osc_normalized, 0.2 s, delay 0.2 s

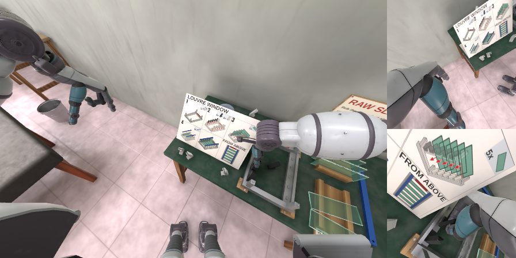R 360 -326 89, -51 -9 -86, 79 -45 -42, 0, tips 22 44 153, 24 71 154, 9 56 78. L 446 371 366, -37 20 -91, -80 43 42, 85, tips 22 14 152, 22 -130 153, 9 -54 93. Base. Head 0 54. Camera 116 0 727, 58 0 -81, 0 -100 0

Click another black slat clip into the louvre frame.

[-0.003, -0.001, -0.063, -0.027, -0.016, -0.027, 1.00, 0.000, 0.000, 0.000, 0.000, 0.000, 0.000, 0.000, 0.000, 0.000, 0.000, 0.000, 0.000, 0.000, 0.000, 0.000, -0.43, 0.000, 0.000, 0.000, 0.000, 0.000, 0.000, 0.000, 0.000, 0.000, 0.000, 0.000, 0.000, 0.000, 0.000]
